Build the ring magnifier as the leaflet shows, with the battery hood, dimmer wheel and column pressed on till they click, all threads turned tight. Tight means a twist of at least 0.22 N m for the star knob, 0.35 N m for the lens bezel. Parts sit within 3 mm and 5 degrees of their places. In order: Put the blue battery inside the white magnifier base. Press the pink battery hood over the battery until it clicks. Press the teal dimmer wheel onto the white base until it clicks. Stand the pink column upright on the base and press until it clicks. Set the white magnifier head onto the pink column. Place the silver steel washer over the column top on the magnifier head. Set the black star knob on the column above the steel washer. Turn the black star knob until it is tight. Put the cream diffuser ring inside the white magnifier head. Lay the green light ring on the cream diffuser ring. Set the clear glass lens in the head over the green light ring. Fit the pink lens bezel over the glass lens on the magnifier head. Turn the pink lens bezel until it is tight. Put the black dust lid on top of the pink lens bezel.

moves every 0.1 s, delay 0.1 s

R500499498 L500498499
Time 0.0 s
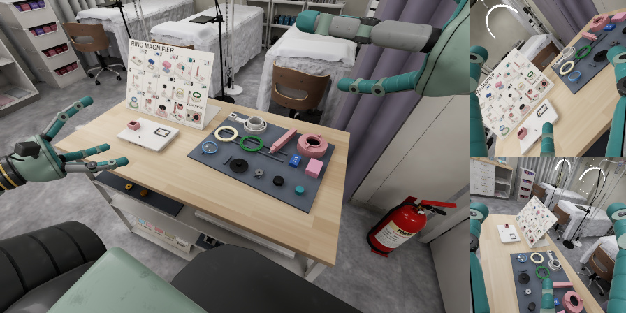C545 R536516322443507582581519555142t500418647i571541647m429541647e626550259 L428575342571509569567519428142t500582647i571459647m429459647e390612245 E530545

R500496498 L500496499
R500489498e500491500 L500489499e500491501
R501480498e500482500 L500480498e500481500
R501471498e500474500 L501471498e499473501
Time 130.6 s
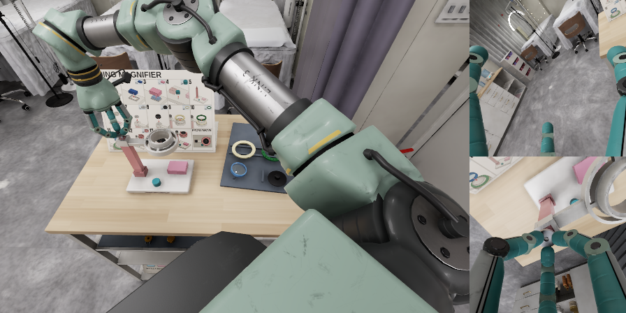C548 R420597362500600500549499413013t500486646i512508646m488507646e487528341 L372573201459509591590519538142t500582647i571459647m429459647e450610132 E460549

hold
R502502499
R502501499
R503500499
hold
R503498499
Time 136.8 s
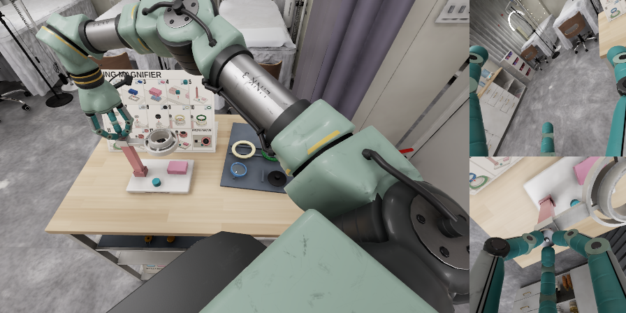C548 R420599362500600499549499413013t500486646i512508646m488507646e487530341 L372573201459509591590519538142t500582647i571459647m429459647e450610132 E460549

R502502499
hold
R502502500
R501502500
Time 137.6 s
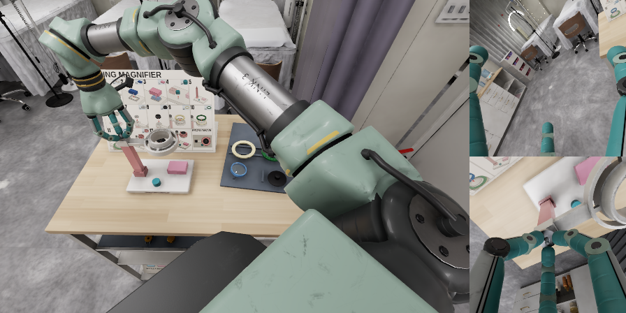C548 R420600362500600500549500413013t500486646i513507646m488508646e487530342 L372573201459509591590519538142t500582647i571459647m429459647e450610132 E460549

R502503500i494496497m506496497
hold
R502502500500500500500
hold
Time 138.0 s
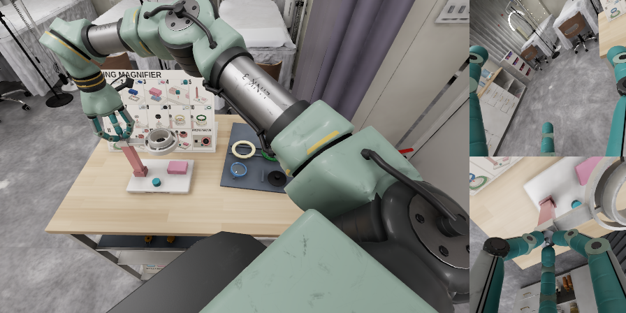C548 R420600362500600500549500413013t500486646i513508646m488508646e487531342 L372573201459509591590519538142t500582647i571459647m429459647e449610132 E460549

hold
R501499500
hold
hold
hold
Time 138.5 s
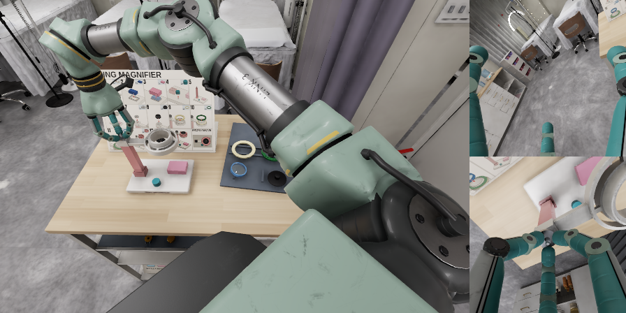C548 R420600362500600500549500413013t500486646i513508646m488508646e487531342 L372573201459509591590519538142t500582647i571459647m429459647e449610132 E460549

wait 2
R502499500t500502499i496497498m504497498
Rt500496500i502501499m497500499
R502498500t500489500i508504500m491504500
Rt500488501i509505501m489505501
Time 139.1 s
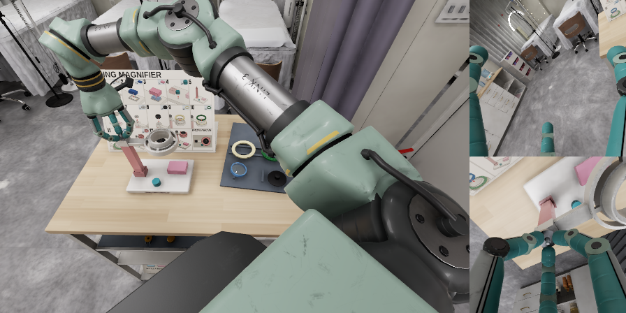C548 R420600362500600500549500413014t500485646i513508646m487508645e487530342 L372573201459509591590519538142t500582647i571459647m429459647e450610132 E460549

Rt500491501i508505501
hold
Ri502501500
hold
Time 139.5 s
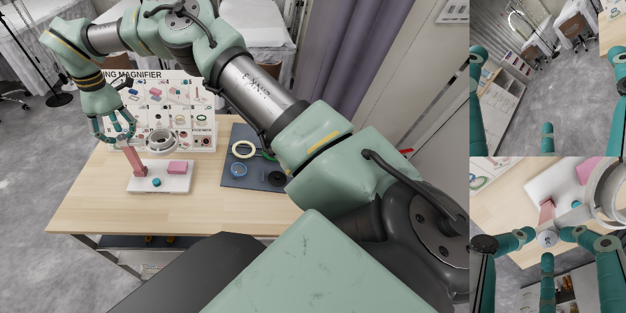C548 R420600362500600500549500413036t500474647i522513647m478513647e487530342 L372573201459509591590519538142t500582647i571459647m429459647e450610132 E460549

R502497499
R502494500
R502487500
R502479500
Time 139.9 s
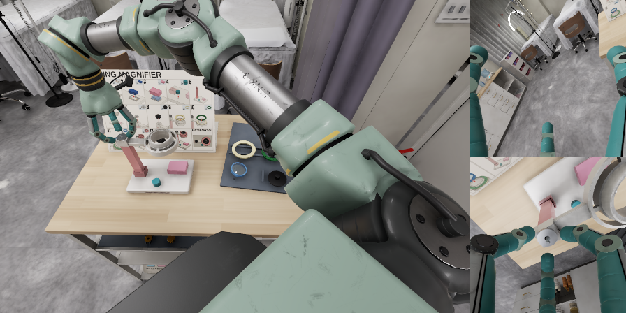C548 R420598362500600500549500413036t500474647i522513647m477513647e487529341 L372573201459510591590519538142t500582647i571459647m429459647e450610132 E460549

R510469502498500501500
R525460508494500501500
R544468514489501501500t500495500i504503500m496503500
R561490517485501502500
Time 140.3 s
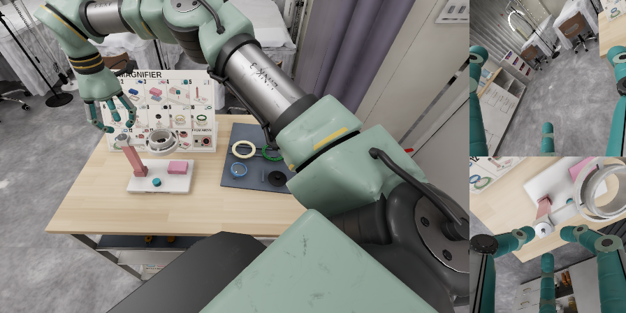C548 R426588364499600495549496413038t500473647i523513647m477513647e494523344 L372573201459509591590519538142t500582647i571459647m429459647e450610132 E460549

R571514516484502503500i504502500
R575529512485503504500
R575534507488504504500
R575535503490504504500
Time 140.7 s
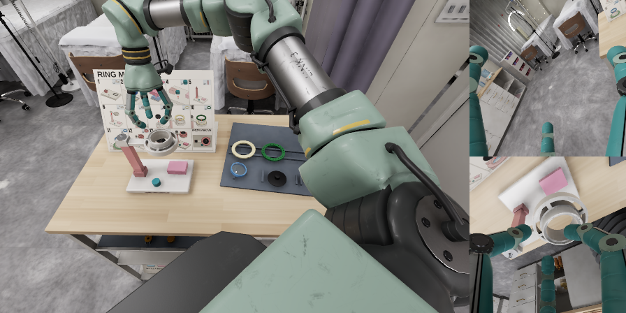C548 R450595368495597478546483413046t500469647i527515647m474516647e518527355 L372573201459510591590519538142t500582647i571459647m429459647e449610131 E460549

R575534500492504504500
R576532498493504504500
R577530496495505504500
R579527495496505503500
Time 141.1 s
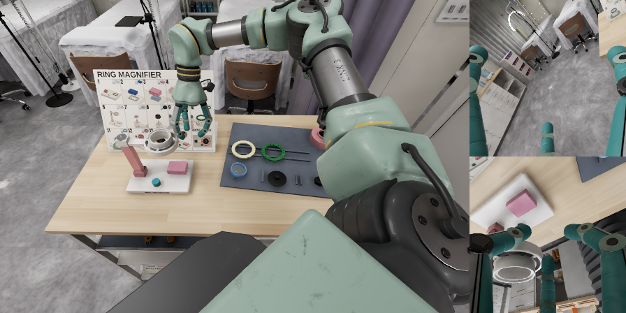C548 R475606368489595470543478413046t500469647i527515647m474516647e545535360 L372573201459509591590519538142t500582647i571459647m429459647e449610132 E460549

R580525494498506503500
R580521493500506502500
R580518491502505502500
R580514490503504501500
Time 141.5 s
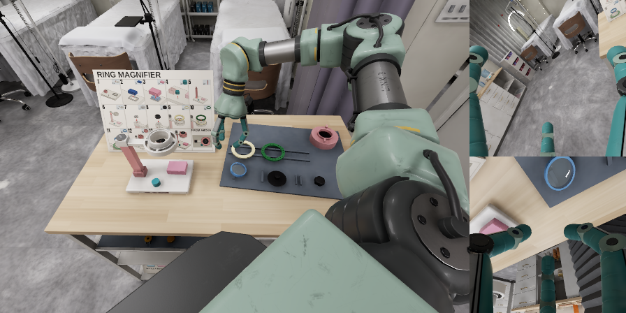C548 R501614366483594471538478410046t500469647i527515647m474516647e573541355 L372573201459509591590519538142t500582647i571459647m429459647e449610132 E460549

R580511489504504500500
R580507489505504499500
R581504488507503497500
R581501488508501496500
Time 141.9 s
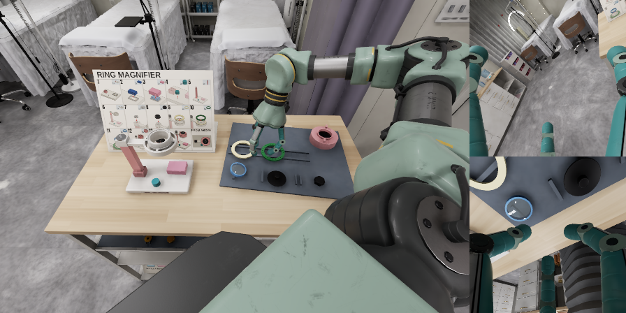C548 R528618363482596477533484407046t500469647i527515647m474516647e598548341 L372573201459509591590519538142t500582647i571459647m429459647e449610132 E460549

R580499487509500495500
R580497486510499494500
R578501484512497492500
R576507483513494489500
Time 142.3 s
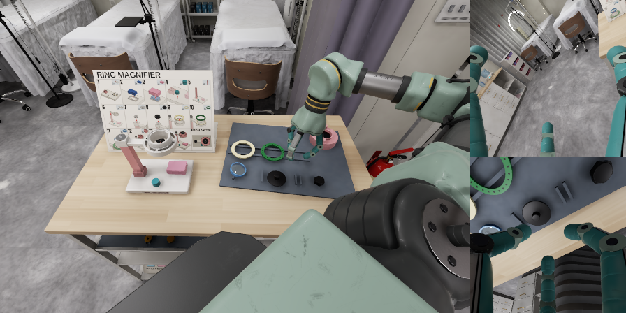C548 R555618359488599488533493406046t500469647i527515647m474516647e616558320 L372573201459510591590519538142t500582647i571459647m429459647e448610132 E460549

R564519484512493489500e527513448
R546533488509494491500e516510464
R526539493505496494500e508510480
R512537497
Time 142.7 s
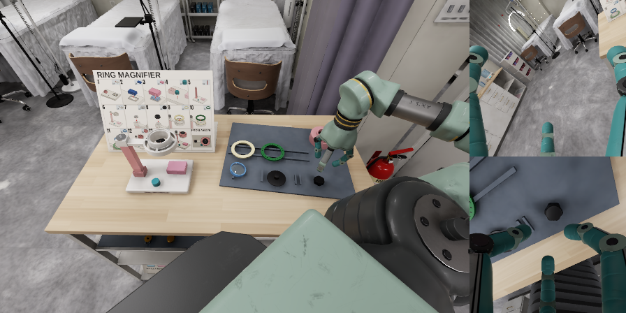C548 R573627355498600499539500408046t500469647i527515647m474516647e623562306 L372573202459509591590519538142t500582647i571459647m429459647e448610132 E460549

R504526499501499498500
hold
hold
R500500499
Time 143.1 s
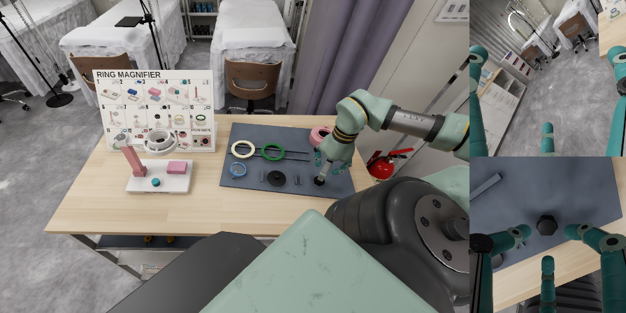C548 R574634355500600500540500408046t500469647i527515647m474516647e623563306 L372573201459510591590519538142t500582647i571459647m429459647e448610132 E460549

hold
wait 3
R499499499
R498499499
hold
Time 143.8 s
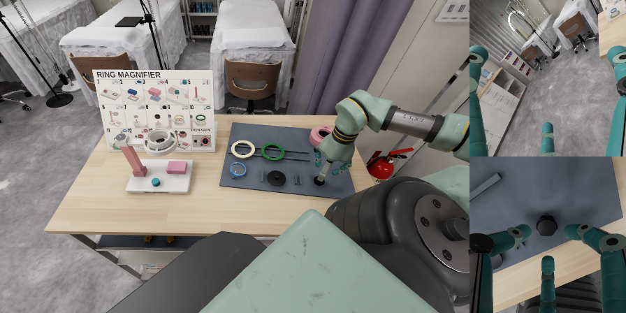C548 R574634355500600500540500408046t500469647i527515647m474516647e623563306 L372573201459509591590519538142t500582647i571459647m429459647e448610132 E460549

hold
hold
R499507500
R499517500
R500525500
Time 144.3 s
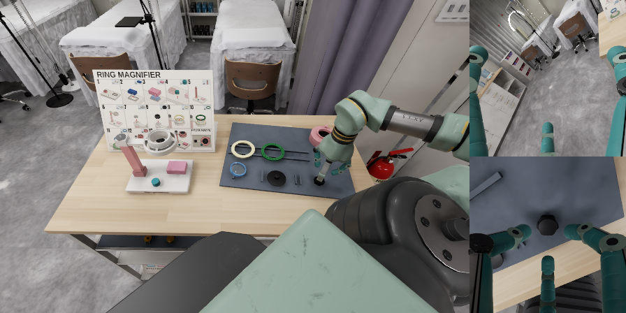C548 R574636355500600500540500408046t500469647i527515647m474516647e622563307 L372573201459509591590519538142t500582647i571459647m429459647e448610132 E460549

R500527500e497499507
R500524500e497495508
R500519499e497494508
R500511499
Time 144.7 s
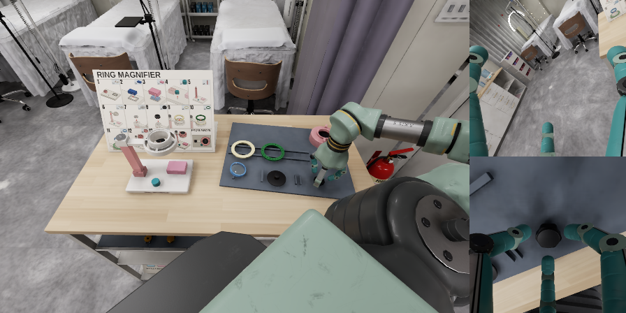C548 R574646355500600500540500408046t500469647i527515647m474516647e621563309 L372573201459509591590519538142t500582647i571459647m429459647e448610132 E460549

hold
R500500499
Rt500505500i496498500m504497500
Rt500509500i493496500m507496500
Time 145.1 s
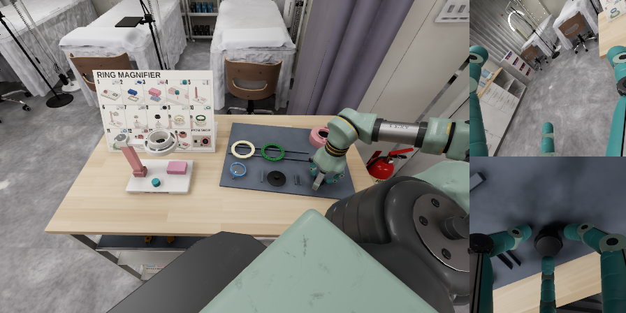C548 R574647355500600500540500408045t500470647i526515647m474515647e621562310 L372573201459509591590519538142t500582647i571459647m429459647e448610132 E460549

Rt500504498i495497498m505497498
Rt500503500i497499500m502498500
Rt500501500m501499500
Rt500506499i494497498m506497498
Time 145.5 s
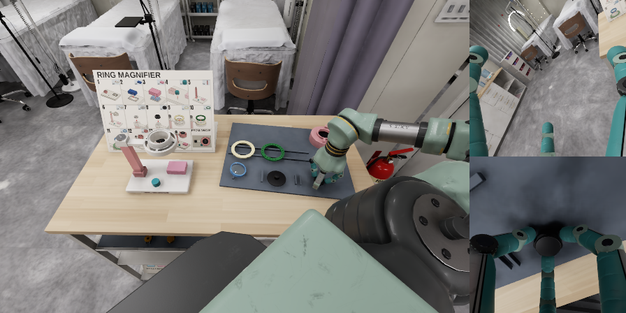C548 R574647355500600500540500408035t500475646i522513646m478513646e621562310 L372573201459509591590519538142t500582647i571459647m429459647e448610132 E460549

Rt500509497i488493495m512493495
Rt500511495i486492493m514492493
Rt500510496i487492494
Rm513493494
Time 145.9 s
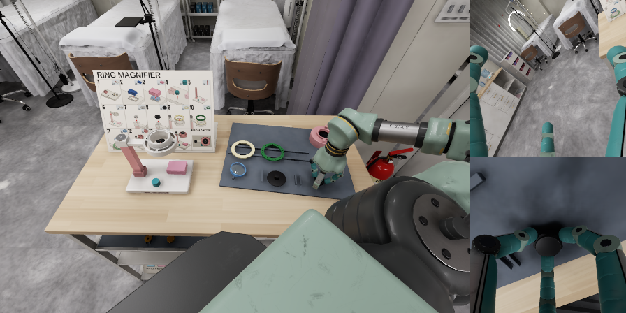C548 R574647355500600500540500408031t500477646i520512646m479511646e621563310 L372573201459509591590519538142t500582647i571459647m429459647e448610132 E460549

hold
hold
R500495500
R500489500
R500482499
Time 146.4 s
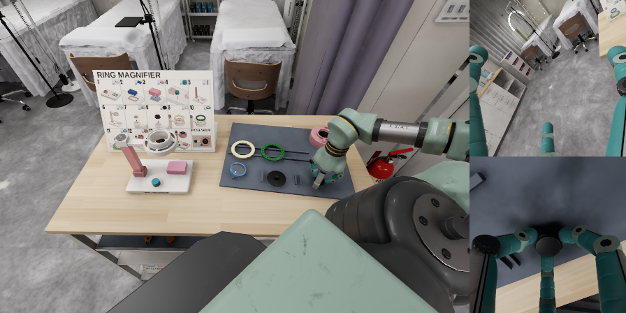C548 R574646355500600500540500408031t500477646i520512646m479511646e621562310 L372573201459509591590519538142t500582647i571459647m429459647e448610132 E460549

R498473499500499500500
R487459499501493499500
R474446501503486499500e497489509
R457442501505478498500e491487522
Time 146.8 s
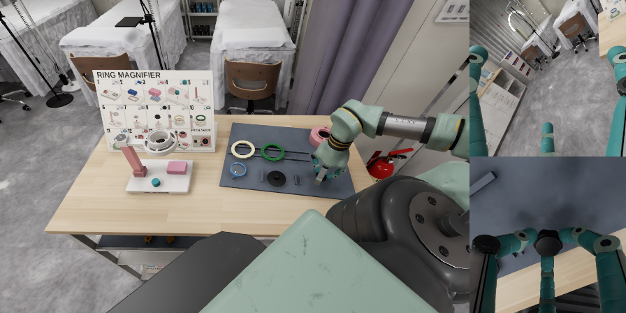C548 R572637355500600501544501410031t500477646i520512646m479511646e621559309 L372573201459509591590519538142t500582647i571459647m429459647e448610132 E460549

R444445501508473497500e482487535
R436452501509469497500e474486545
R432458501510466497500
R432464502510465497500
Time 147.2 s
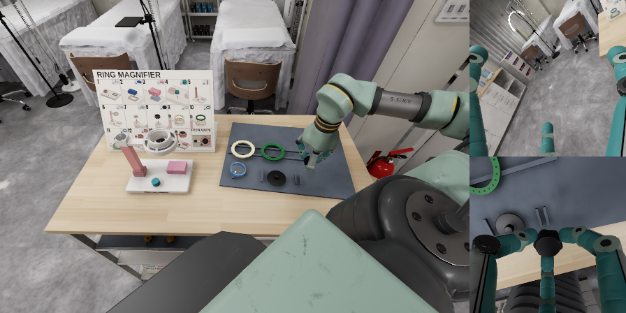C548 R553619356502599510570506428031t500477646i520512646m479511646e614555323 L372573201459509591590519538142t500582647i571459647m429459647e448610132 E460549

R432468501510464498500
R433472501508464498500
R434475501506463498500
R436477502504463497500
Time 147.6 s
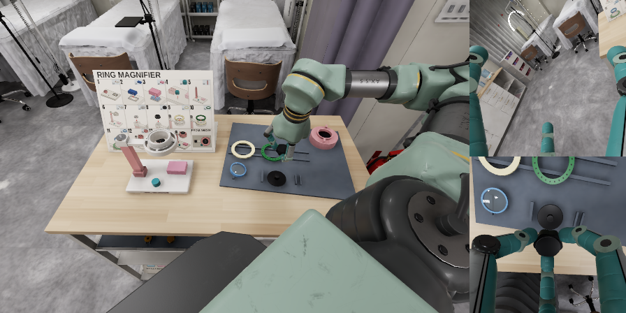C548 R530608357498598521593509464031t500477646i520512646m479511646e599548340 L372573201459510591590519538142t500582647i571459647m429459647e448610132 E460549

R437478502503463497500
R437480502502463497500e445478532
R437481501502463497500e444475527
R437483502502463496500e443477524
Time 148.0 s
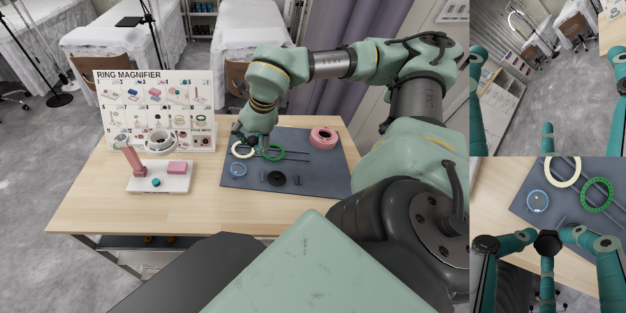C548 R509602358493597522600506507031t500477646i520512646m479511646e580541351 L372573201459510591590519538142t500582647i571459647m429459647e449610132 E460549

R437483502503463496500
R436484502503463496500
R435486502503463497500
R434487502502463496500
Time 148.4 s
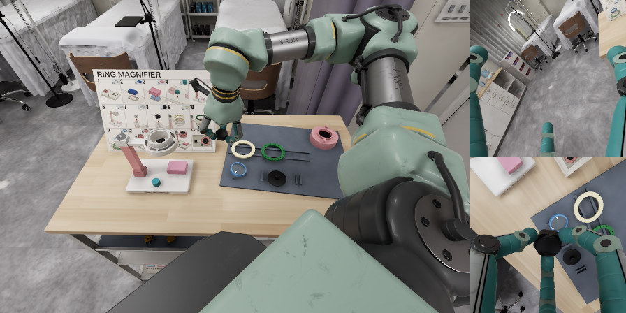C548 R484596359488597520585499553031t500477646i520512646m479511646e561534358 L372573201459510591590519538142t500582647i571459647m429459647e449610132 E460549

R433487502501463495500i488492495m513494495
R433488502499465494500
R434489503498467493500
R436490503496469492500
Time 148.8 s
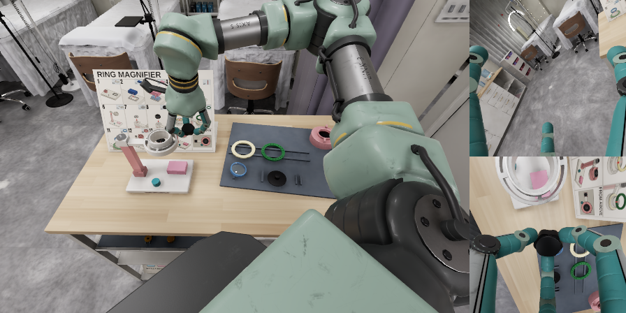C548 R461592360488598514556495583031t500477646i520512646m480512646e538529359 L372573201459510591590519538142t500582647i571459647m429459647e449610132 E460549

R439491503495471492500
R441493502495474492500
R443494502495476493500
R445496503495479493500
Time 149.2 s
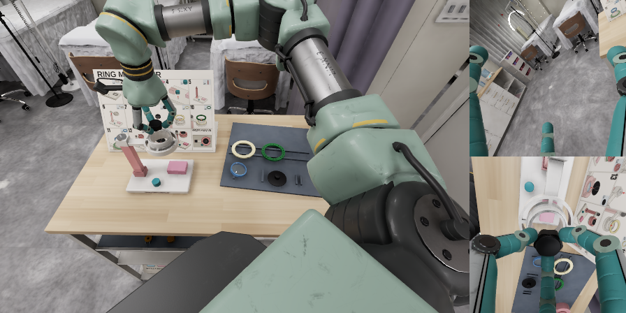C548 R443590361494600506530496595031t500477646i520512646m480512646e514526354 L372573201459510591590519538142t500582647i571459647m429459647e449610132 E460549

R446498503496481495500
R452501502497484497500
R461505502499487498500
R474511501499491499500
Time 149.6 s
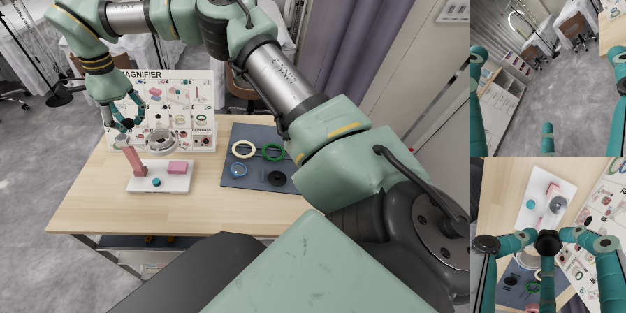C548 R425590361499600500508500600031t500477646i520512646m480512646e493529345 L372573201459510591590519538142t500582647i571459647m429459647e450610132 E460549

R485515501500494500500
R495513500
R499507500
hold
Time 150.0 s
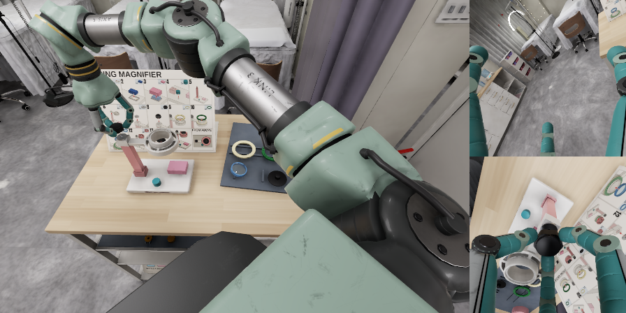C548 R420595362500600500501500600031t500477646i520512646m480512646e488532343 L372573201459510591590519538142t500582647i571459647m429459647e450610132 E460549

hold
hold
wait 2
R504499500
hold
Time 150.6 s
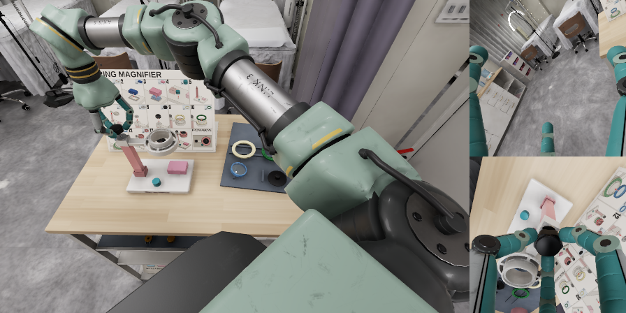C548 R420595362500600500501500600031t500477646i520512646m480512646e488532343 L372573201459509591590519538142t500582647i571459647m429459647e450610132 E460549

hold
hold
hold
R502499499
R502500499500500501500
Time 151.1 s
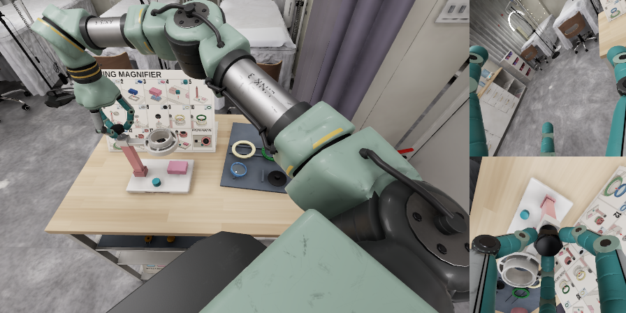C548 R420595362500600500501500600031t500477646i520512646m480512646e488532343 L372573201459509591590519538142t500582647i571459647m429459647e450610132 E460549

R503501499
R503502499
R502502500
R502503500
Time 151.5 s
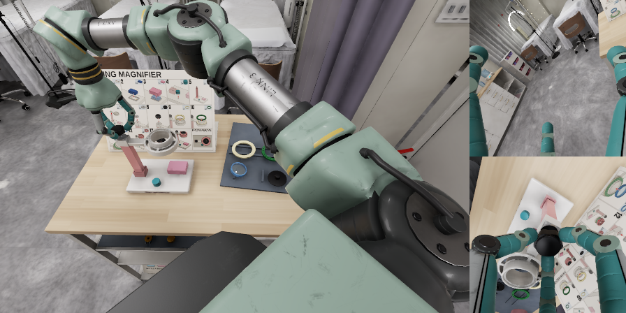C548 R420596362499600500501500600031t500477646i520512646m480512646e489533344 L372573201459509591590519538142t500582647i571459647m429459647e450610132 E460549

R501504500i487493494m513493494
R502504500
R502504500
R502504500
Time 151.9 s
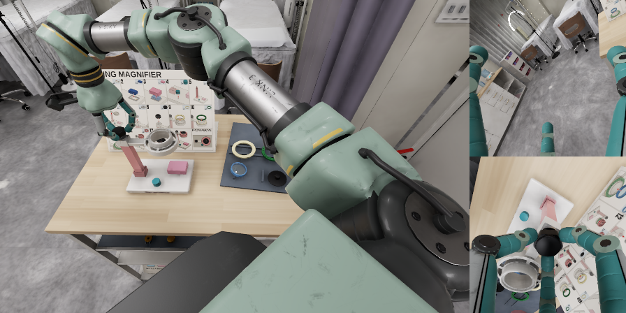C548 R420598362499600500501500600031t500477646i520512646m480512646e489534344 L372573201459509591590519538142t500582647i571459647m429459647e450610132 E460549

R502503499
hold
hold
hold
R501500500500524500500t500516493i479488489m521488489
